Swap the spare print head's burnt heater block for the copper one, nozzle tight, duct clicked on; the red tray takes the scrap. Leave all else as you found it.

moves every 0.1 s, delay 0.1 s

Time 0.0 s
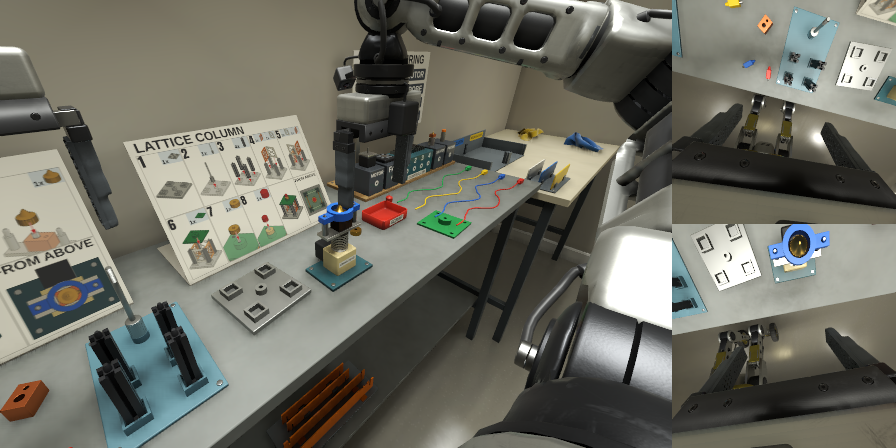C529 R513542348500600500570500571110e578504322 L439531295500600500570500571110e410500233 E455530

hold
E509503
E533509
E567518
E601527
E625533
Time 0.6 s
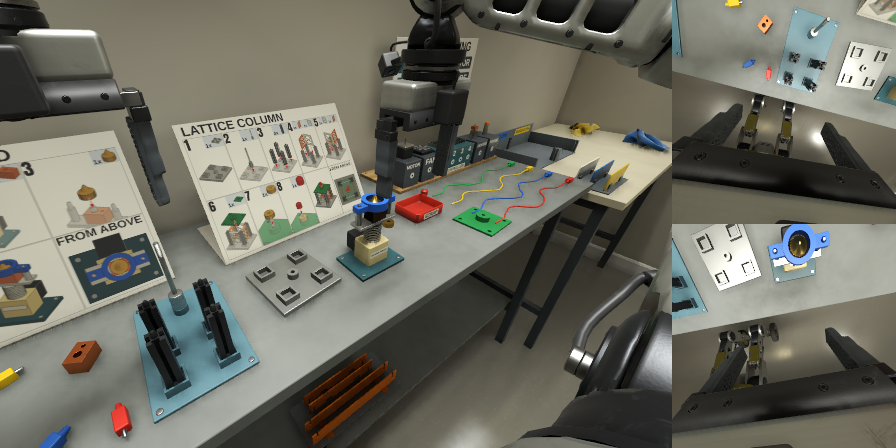C532 R539540342500600500584500554110e597502303 L456530307500600500584500554110e414499253 E468533

E634536
E628534
E606528
E572519
hold
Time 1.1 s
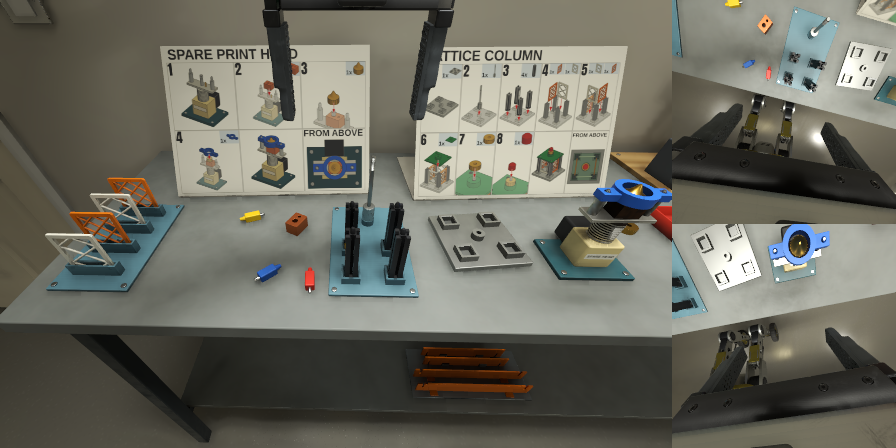C542 R598537300500600500600500495110e623499234 L510526320500600500600500495110e445495300 E504543

hold
hold
hold
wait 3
B500500498
B500500492
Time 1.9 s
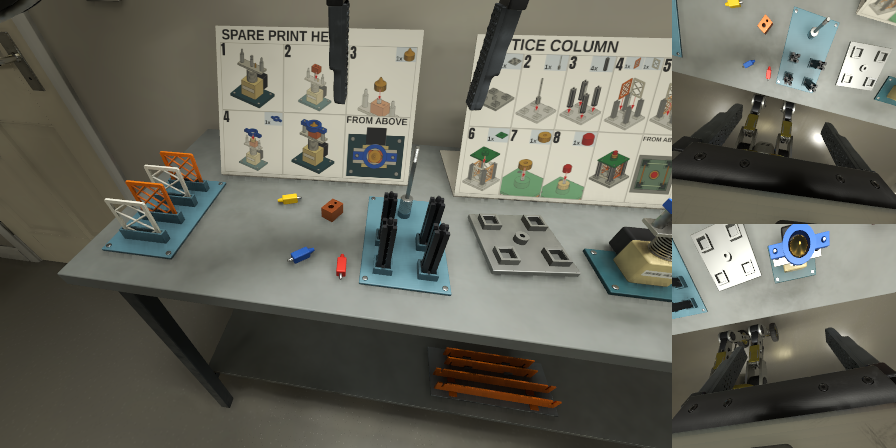C543 R602536294500600500599500489110e623499228 L515526319500600500599500489110e449495303 E507543

B500500484
B500500476
B500500468
R501500499 L501500500 B500500460
B500500453
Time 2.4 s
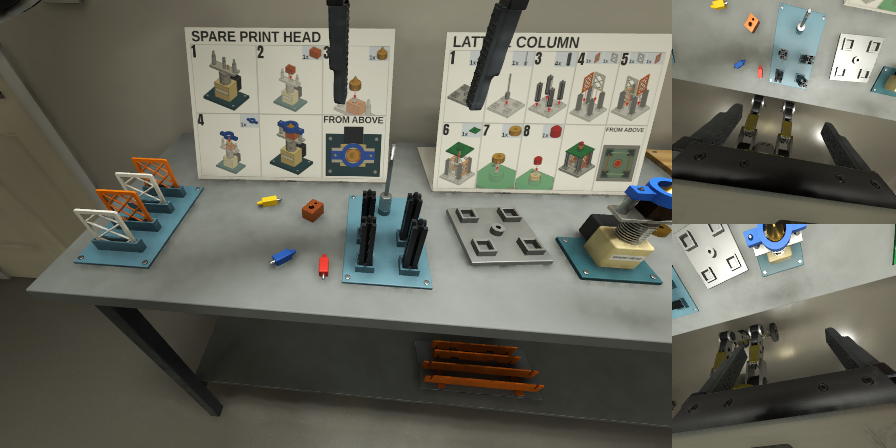C543 R602536294500600500599500489110e623499227 L515526319500600500599500489110e449495303 E507543

B500500446
B500500440
B500500435
B500500430
R500500499 B500500425
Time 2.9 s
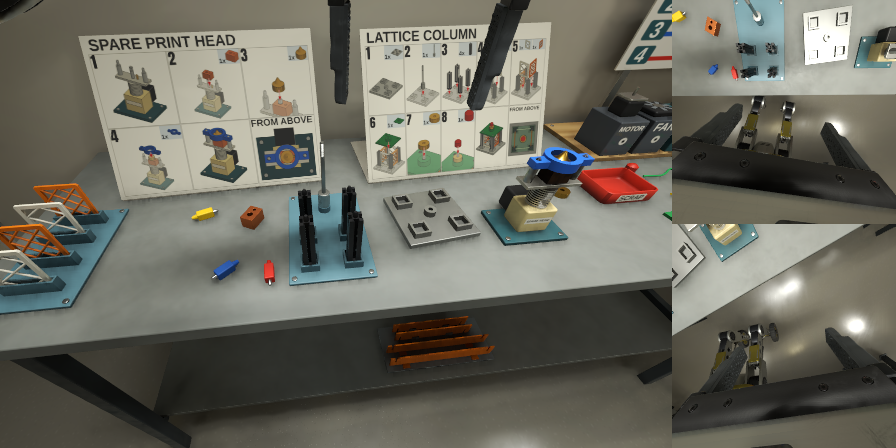C543 R602536294500600500599500489110e623499227 L515526319500600500599500489110e449495303 E507543

L501500499 B500500422
B500500419
B500500417
B500500416
B500500416
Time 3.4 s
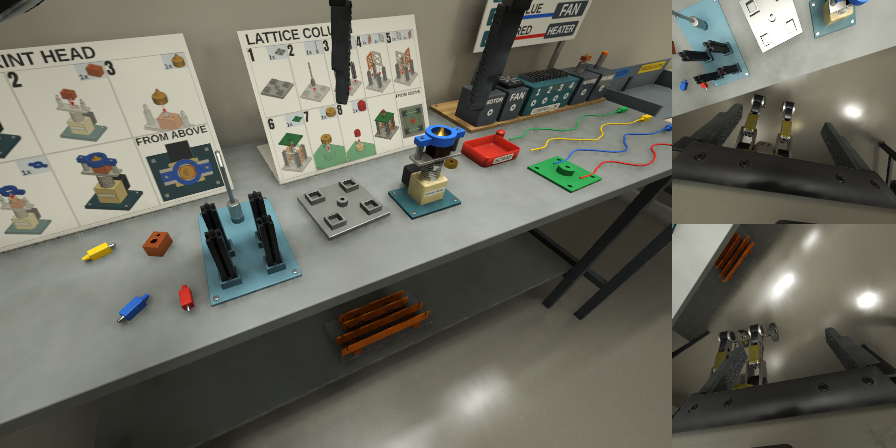C543 R602537294500600500599500489110e623499227 L516526319500600500599500489110e449495303 E507543

B500500416
B500500417
B500500419
B500500422
R500500500 B500500425
